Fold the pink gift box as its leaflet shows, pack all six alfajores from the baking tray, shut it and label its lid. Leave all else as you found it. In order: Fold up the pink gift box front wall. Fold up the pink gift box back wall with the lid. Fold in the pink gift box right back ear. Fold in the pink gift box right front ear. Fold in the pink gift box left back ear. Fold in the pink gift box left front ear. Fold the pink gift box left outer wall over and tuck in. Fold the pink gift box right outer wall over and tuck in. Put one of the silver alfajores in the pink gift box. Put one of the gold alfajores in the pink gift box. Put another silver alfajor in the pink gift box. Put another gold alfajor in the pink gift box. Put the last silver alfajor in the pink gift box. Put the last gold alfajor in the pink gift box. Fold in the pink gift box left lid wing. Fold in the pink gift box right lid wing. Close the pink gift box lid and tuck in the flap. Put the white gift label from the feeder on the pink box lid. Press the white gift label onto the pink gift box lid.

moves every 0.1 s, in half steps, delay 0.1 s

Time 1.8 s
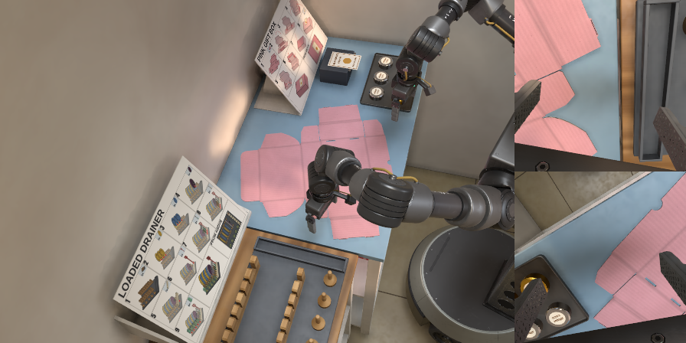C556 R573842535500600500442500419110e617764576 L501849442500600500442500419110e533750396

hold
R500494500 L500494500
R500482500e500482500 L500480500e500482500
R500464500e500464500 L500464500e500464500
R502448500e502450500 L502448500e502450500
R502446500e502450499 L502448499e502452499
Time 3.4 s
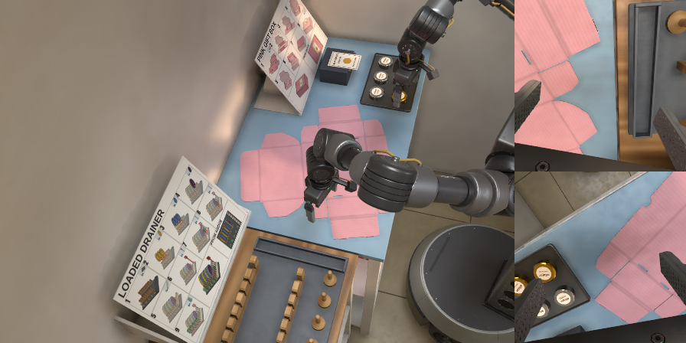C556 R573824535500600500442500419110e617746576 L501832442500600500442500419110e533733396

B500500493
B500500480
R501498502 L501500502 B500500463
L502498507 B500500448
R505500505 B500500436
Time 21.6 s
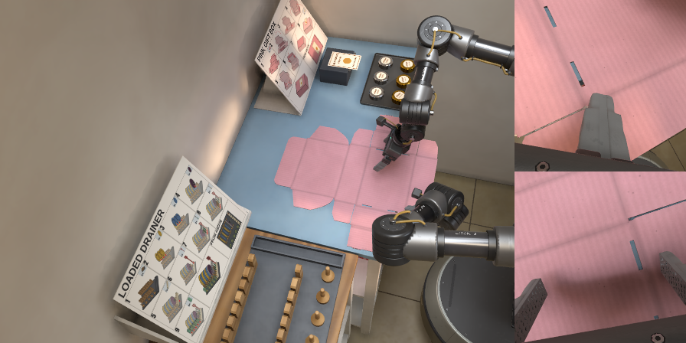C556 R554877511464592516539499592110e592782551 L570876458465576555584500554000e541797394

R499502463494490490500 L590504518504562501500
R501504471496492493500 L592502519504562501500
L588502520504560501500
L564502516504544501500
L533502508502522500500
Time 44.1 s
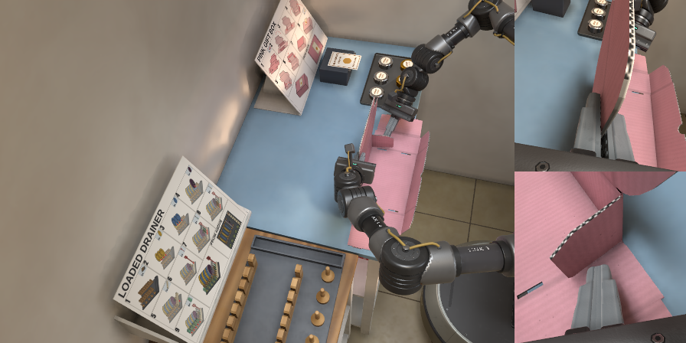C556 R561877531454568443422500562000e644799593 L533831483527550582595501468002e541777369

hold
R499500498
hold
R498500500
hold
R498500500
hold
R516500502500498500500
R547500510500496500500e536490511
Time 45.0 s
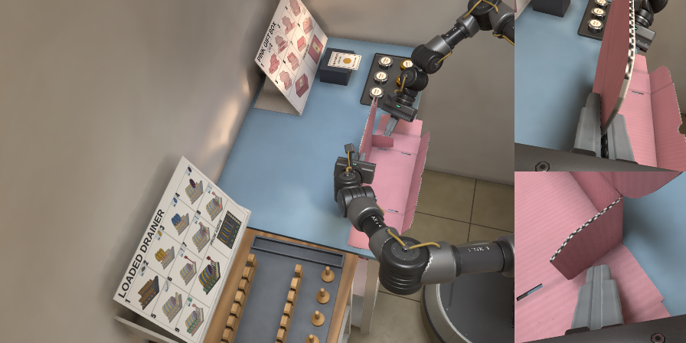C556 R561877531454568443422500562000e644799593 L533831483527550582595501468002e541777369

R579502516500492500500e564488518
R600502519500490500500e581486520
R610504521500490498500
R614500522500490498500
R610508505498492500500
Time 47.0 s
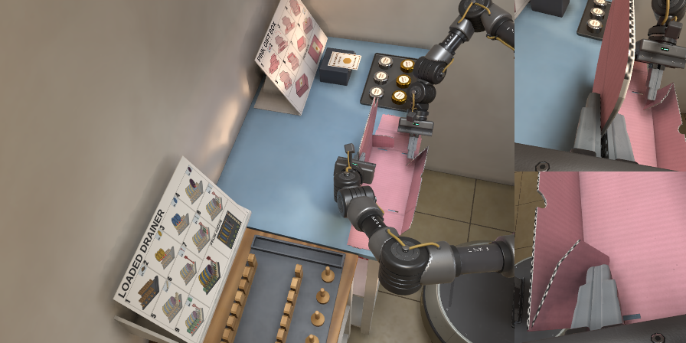C556 R578875505481568430404500527000e635797590 L533831483528550582595501467002e541777369

R493494521500506500500
R481484559500516500500
R490484588500524500500
R518494599500528500500e591486531
R531488582511518497500
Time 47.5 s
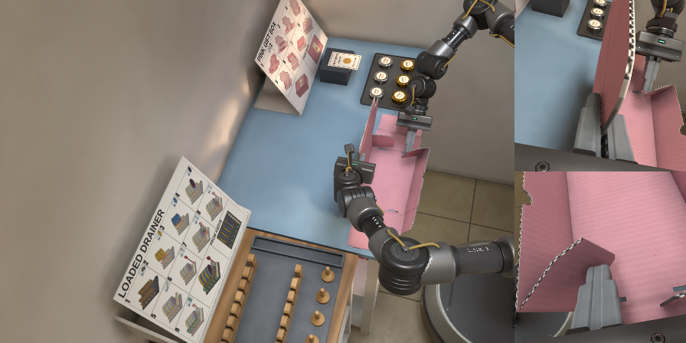C556 R577873516473568432407500537000e646796594 L533831483528550582595501468002e541777369

R521464557532500487500
R499444529550490482540
R480440514560488482540
R471448499563492487540e382400444
R465454485564494491540e365398421
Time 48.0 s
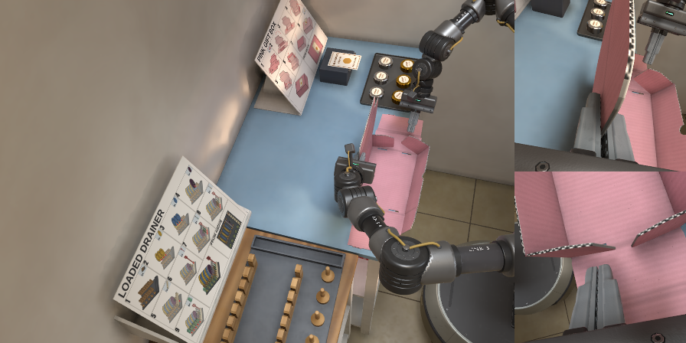C556 R579863527480589460407496536015e635777590 L533831483528549582595500468002e541777369

R464466472552496497540e375418413
R467484461530498497540
R476500465511498499540
R488502483502500499540
R497502497500500500531
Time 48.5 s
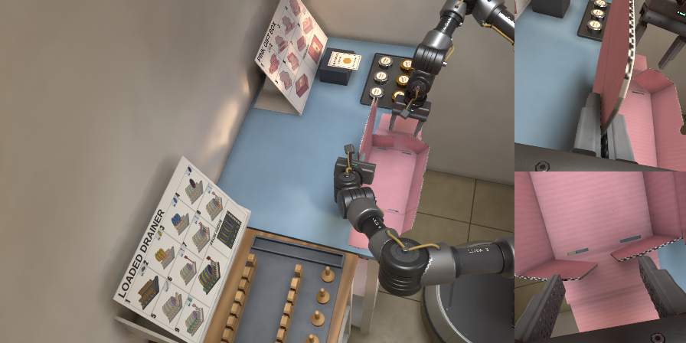C556 R572857520483598487406488532087e616766575 L533831483528549583595501468002e541777369

R500500500
R500500498
hold
R506500500
R514502501500498500500
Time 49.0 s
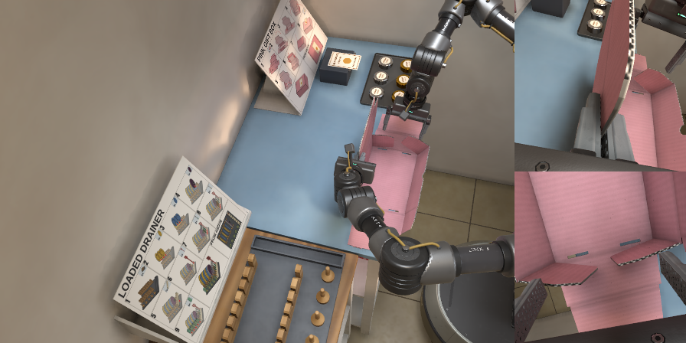C556 R572857520483598487406488532110e616766575 L533831483528549582595501468002e541777369

R512514501
R504528501
R498530500
R496520501 L496506499
R489512503499500496500 L489506501497500495500
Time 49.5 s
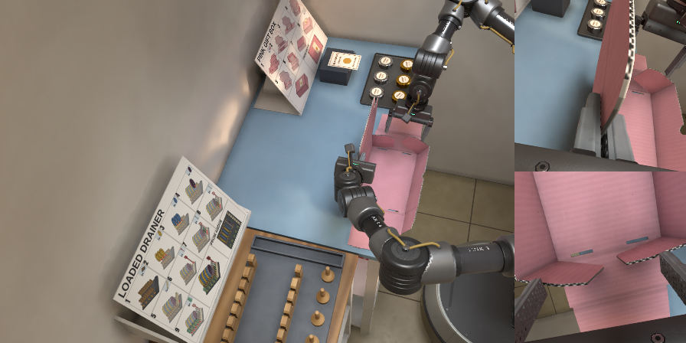C556 R573862520483598487406488531110e616770576 L533831483528550582595501468002e541777369

R480510507498500493500 L483506504496500491500
R473512510498500491500 L476508506495500486500
R473514510498500491500 L476508506495500486500
R482514506496500491500 L484508504
R491512502497500489500 L494506500
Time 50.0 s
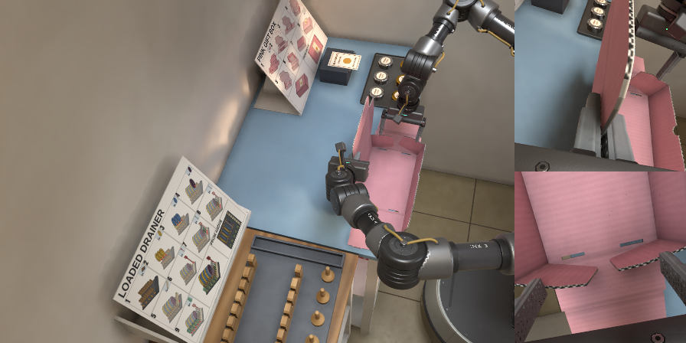C556 R569864522489598485405494531110e613771574 L529831484532550581594492468002e541778373

R495510495498500493500
R497510489 L500506498500500500531
R496514491
R499518496 L497504495
R500520500 L486490482
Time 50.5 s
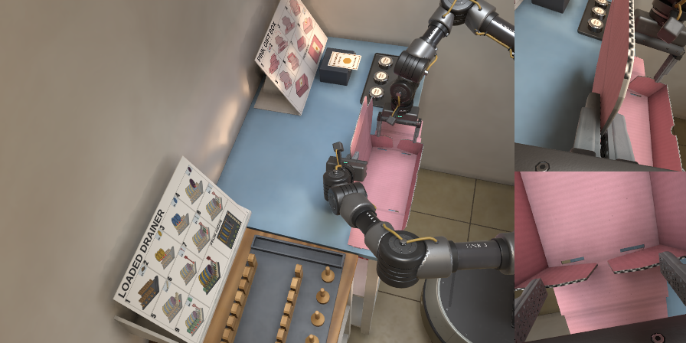C556 R567865521495598483405500531109e611772572 L528832484532550581594491468009e541779374

L474472463499500498500
L463456435497500495500
L453452416497500495466
L444478402497500505500
L447516400496500516500
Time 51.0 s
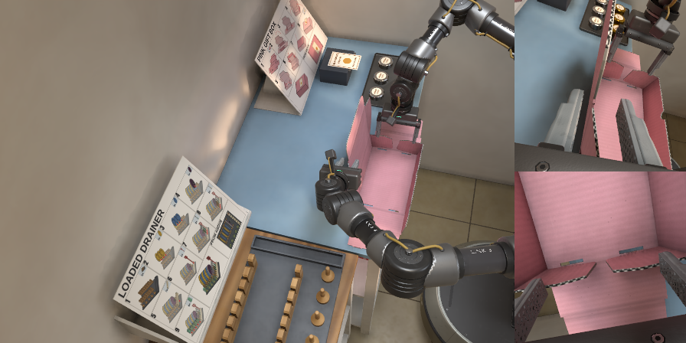C556 R567865521494598483405500531109e611772572 L521823469533550580594489469033e543773362

L455558417495500521500
L467590442493502519500
L483612479491502512500e492528515
L495622505488500507500
L501626519488500505500
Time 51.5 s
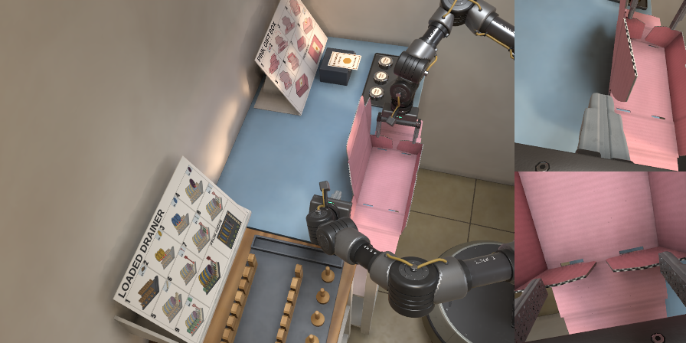C556 R567865520494598483405500531109e611772572 L513839453526558577595500468000e544776357

L501626519489500503500
L500626516489500503500
L504620517489498503500
L515592522491498504500
L523558524
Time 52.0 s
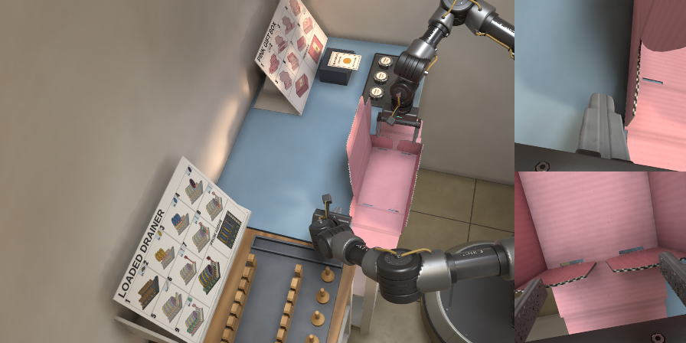C556 R567865520494598483405500531109e611772572 L513871457524566571595500468000e541791369

L518524517
hold
hold
hold
hold
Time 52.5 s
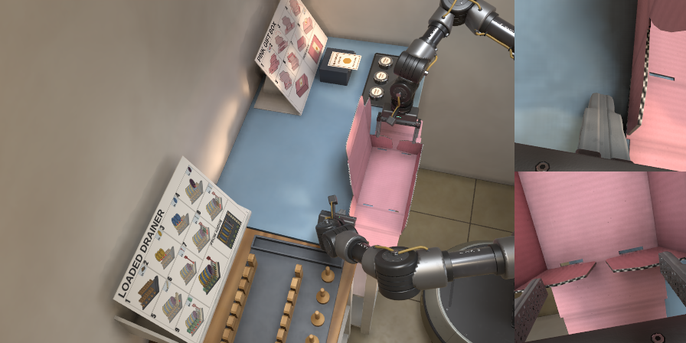C556 R567865520494598483405500531109e611772572 L517878460523568570595500468000e541795372

hold
hold
L496502501
L495502503
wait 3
L530496479498498500500e504494458
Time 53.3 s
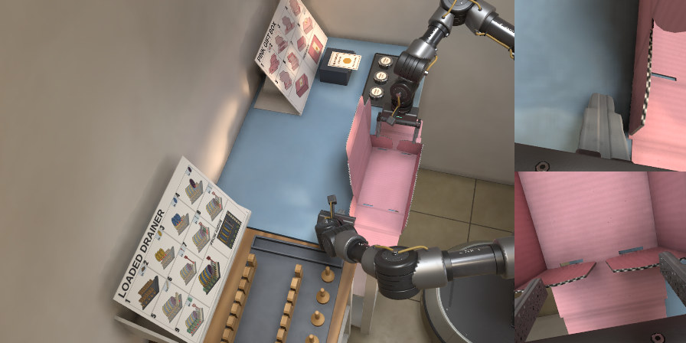C556 R567865520494598483405500531109e611772572 L516879460523568570595500468000e541795373

L563490462498490500500
L589488473498470500500
L594488503498452500500
L577490530500444500500
L553494544500444500500
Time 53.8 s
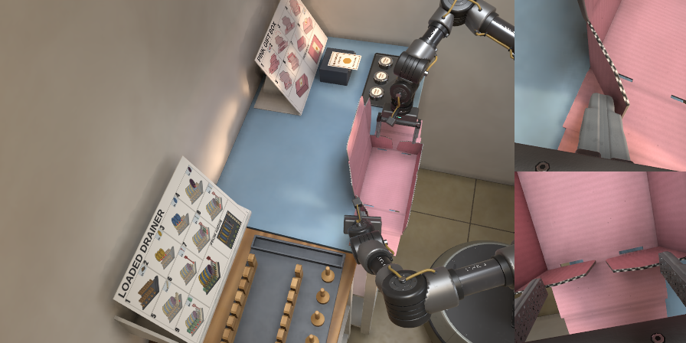C556 R567865520494598483405500531109e611772572 L536876458501569573600500498000e544795355

L535498550500444500500
L528498554500446500500e489516567
L510504575500448500500
L490506590500454500500
L487506569500470500500
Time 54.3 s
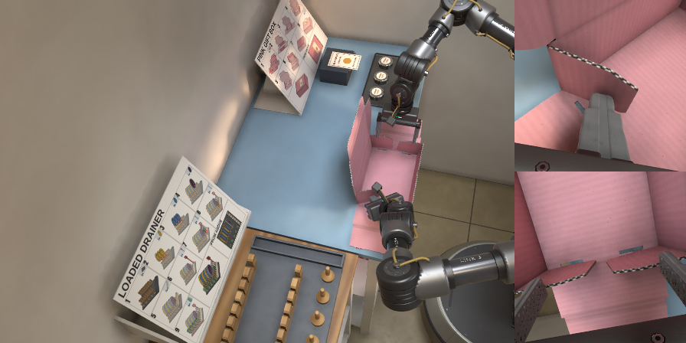C556 R567865520494598483405500531109e611772572 L541876474469568566591500542000e541799374

L493504527500490500500
L504500474500510500500
L509496438500524500500
L498498434500536500500
L481502444500548500500
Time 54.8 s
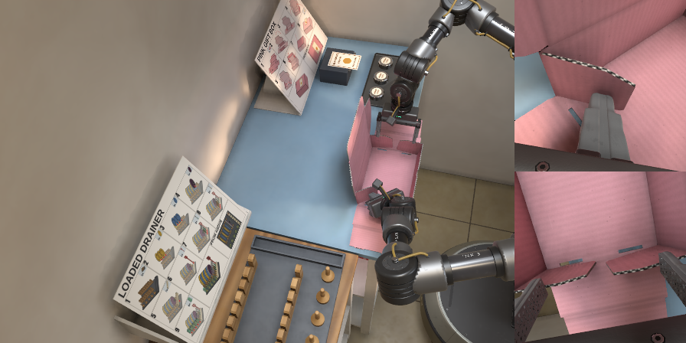C556 R567865520494598483405499531109e611772572 L542875468475568569594500534000e542799366

L470504453500552500500e509476438
L476502449500552500500
L514502429500538500500
L554506408500522500500
L579506398500514498500
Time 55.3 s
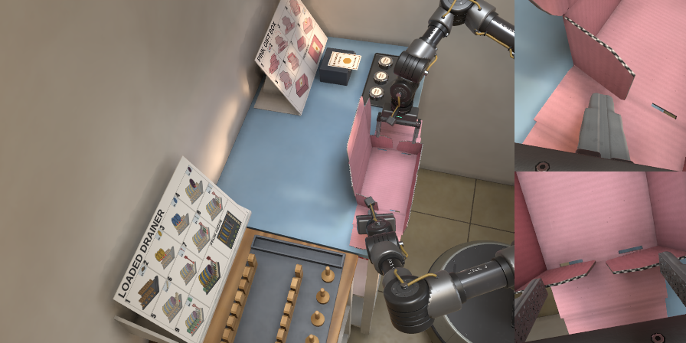C556 R567865520494598483405499531109e611772572 L541876454500568573600500499000e544794353

L584508402500512498500e547520396
L592510420
L599512449498504500500
L588510501498500500500
L559508544
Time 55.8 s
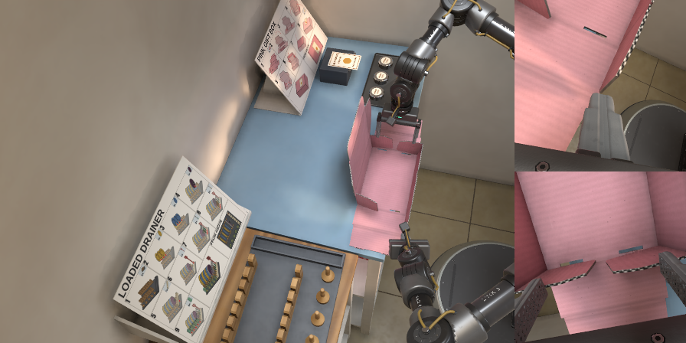C556 R567865520494598483405499531109e611772572 L565878435505568573600500493000e555799330

L500500549500502498500
L442492533500508500500e479474536
L415486543500514500500
L425486570500520500500
L457490598500524500500
